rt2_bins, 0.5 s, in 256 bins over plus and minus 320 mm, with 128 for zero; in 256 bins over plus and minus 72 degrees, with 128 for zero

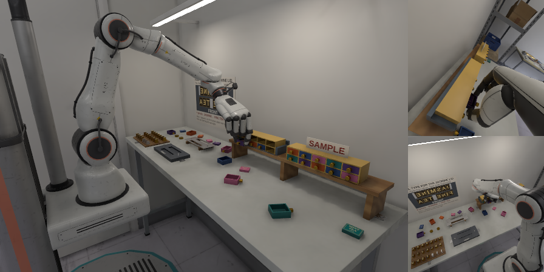R 596 -114 116, 12 -2 -99, -6 -100 1, 22, tips 22 37 177, 21 97 178, 9 64 89, -14 60 80, -31 60 72. Base. Camera -42 -792 405, 53 80 -28, 82 -57 -4

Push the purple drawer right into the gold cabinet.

0 120 128 128 128 128 128 202 128 126 128 128 129 128 128 128 131 128 127 130 128 127 129 128 128 128
